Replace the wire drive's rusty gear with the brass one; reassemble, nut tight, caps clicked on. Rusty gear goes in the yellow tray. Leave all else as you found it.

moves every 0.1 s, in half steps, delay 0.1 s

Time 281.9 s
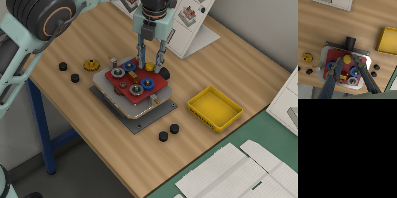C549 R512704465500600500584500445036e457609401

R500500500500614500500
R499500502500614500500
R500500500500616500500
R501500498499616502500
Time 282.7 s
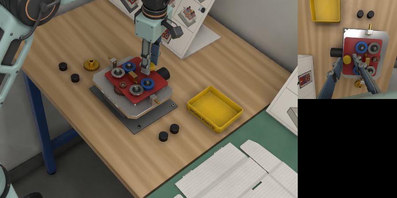C549 R512703465500600500432500427036e449608409

R502500501502616501500e491500511
R500500500500614500500
R500500500499612502480
R500500500499576502500
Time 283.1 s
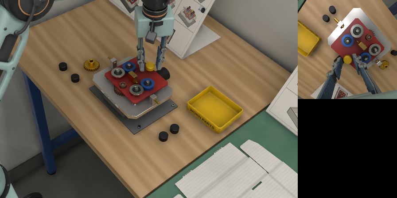C549 R512703465500600500400500506036e447609412

R500500500500530500500
hold
hold
hold
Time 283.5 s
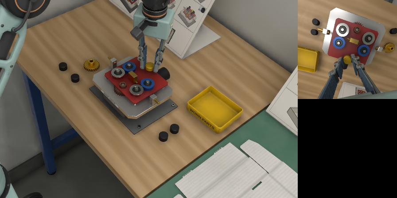C549 R512703465500600500404500529026e446609413

R500500500500496500500
R500500500500460500500
R500500500501414498500
R500500500501390498500
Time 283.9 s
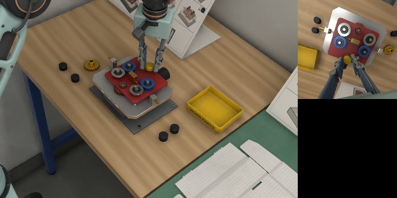C549 R512703465500600500400500508026e447608411

R500500500499386497500
R500500500499384497500
R498500499501384498500
R498500499501386498500
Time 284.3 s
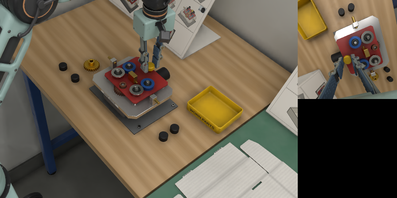C549 R512703465500600499430499429026e451608408

R498500499501386498500
R498500499503386499500
R498500499502384501500
R499500497500384500500
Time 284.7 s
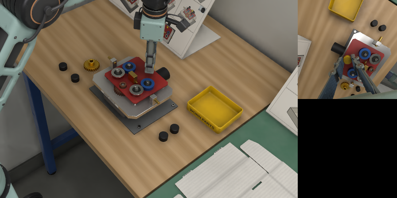C549 R512703465500600499509499400026e454608405

R499500497501384498500
R499500497500384500500
R499500497500386500500
R499500497500384500500
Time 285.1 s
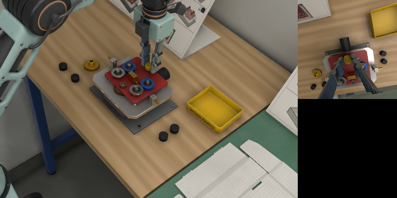C549 R512703465500600500582500443026e457609401

R499500497500386500500
R499500497498384499500e523508477
R499500497499384497500
R499500497501386498500
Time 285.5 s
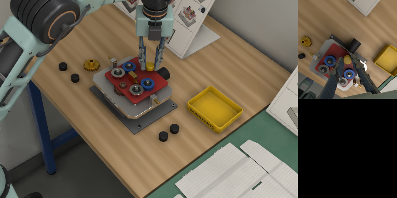C549 R512703465500600500596500527026e462611397

R499500497501384498500
R499498497501384498500
R499498497502384496500
R499498497502384496500
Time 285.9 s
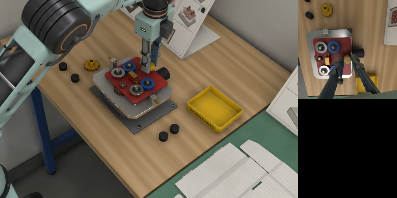C549 R512703465499600499541501591026e467613393

R499498497503388499500
R499498497503424499500
R499498497502470501500
R499498497502494501500
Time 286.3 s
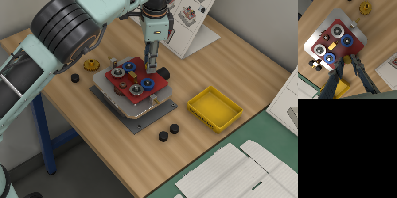C549 R512703465500600499476501597026e470614391

hold
R500500500500500500500
hold
hold
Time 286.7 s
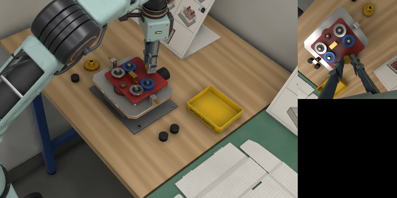C549 R512703465500600499475501597026e470614391

hold
R500500500500500500510
hold
hold
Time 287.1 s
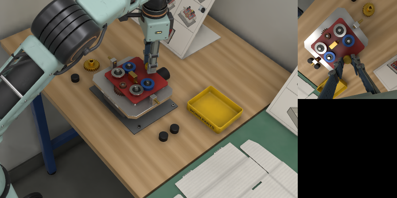C549 R512703465500600499475501597036e470614391

hold
R500500500500502500500
R499500497502532501500
R499500497502578501500
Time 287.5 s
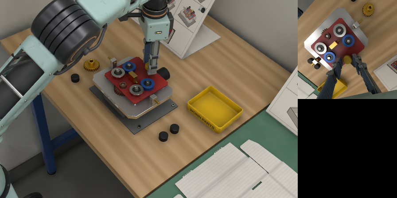C549 R512703465500600500484500599036e469614391

R500498500499606502500
R501498503499614502500
R500500500499616502500
R501500498500616500500
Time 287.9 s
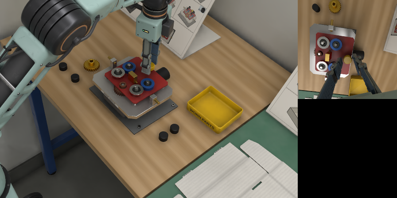C549 R512703465500600500563500578036e464611395

R500500500500616500500
R500500500499616502500
R500500500499614502500
R500500500500614500500
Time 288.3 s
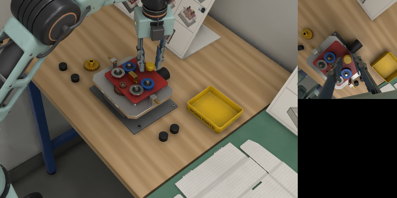C549 R512703465500600500600500501036e460609399

R500500500500614500500
R500500500499614502500
R502500501501616503500
R500500500500616500500
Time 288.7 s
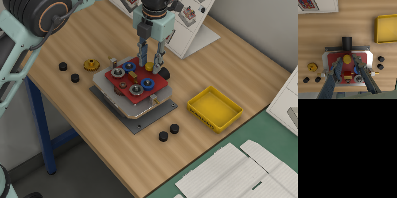C549 R512703465500600500566500424036e456608403

R500500500500616500500e486498511
R500500500500614500500
R501500498499616502500
R499500502501616503500
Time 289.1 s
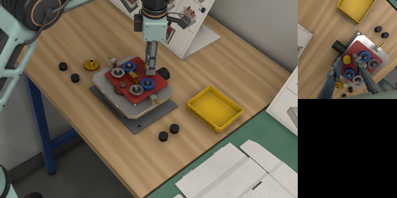C549 R512703465500600500484500401036e452608406

R500500500500616500500
R500500500500616500500
R500500500500614500500
R500502500500614500500
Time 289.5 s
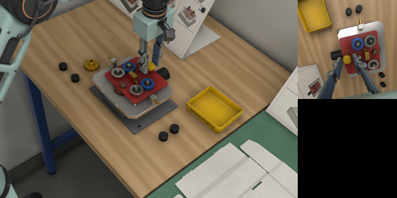C549 R512703465500600500414500449036e449608409

R500500500500616500500
R500500500502614501480
R502500501500586500500
R500500500500540500500
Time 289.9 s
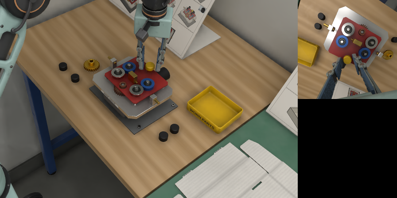C549 R512703465500600500403500525027e446609413

hold
hold
hold
R502500501500498500500
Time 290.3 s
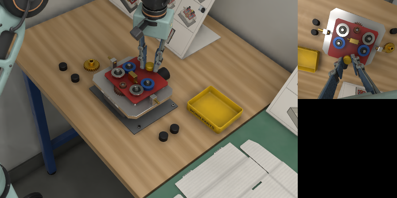C549 R512703465500600500404500529026e445609413

R502498501500468500500
R500498500500422500500
R500498500500394500500
R500498500500386500500
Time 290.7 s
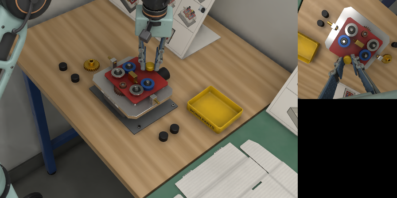C549 R512703465500600500402500481026e447608411

R500498500501384498500
R500498500501384498500
R498498499501384498500
R498496499501384498500
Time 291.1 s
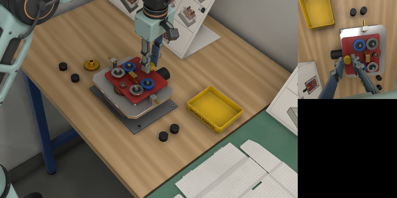C549 R512703465499600500452500412026e451608408

R498496499501384498500
R496496498501386498500e517498477
R496496498501384498500
R497496497500384500500
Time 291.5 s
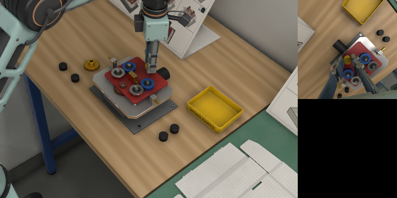C549 R512703465501600500537499407026e454608403

R497496497500386500500
R497494497500384500500
R497494497500384500500
R497494497500386500500
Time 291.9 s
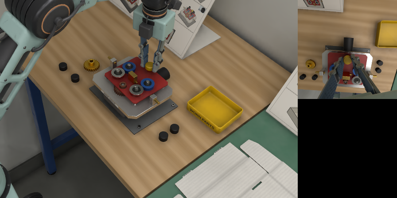C549 R512703465500600500595500468026e458609400

R498494495500384500500
R498494495501386498500
R500494496499384497500
R500492496499384497500
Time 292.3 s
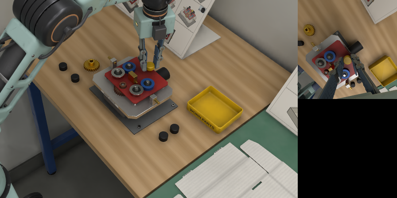C549 R512703465499600500585501553026e462611397

R500492496501384498500
R500492496502384496500
R498500499501386498500
R500500500500386500500e529516480
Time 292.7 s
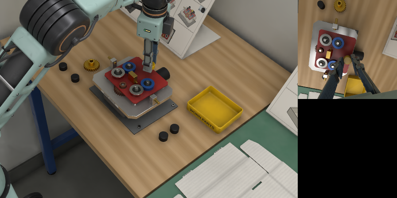C549 R512702465500600500514500599026e466612392

R500500500500416500500
R501500498500462500500
hold
hold
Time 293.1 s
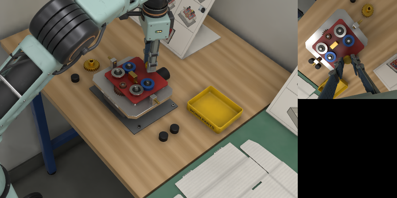C549 R512702465500600500476500597026e469614390

R503486499500512500500
R504472495500530500500
R514466484500558500500
R525466472500582500500
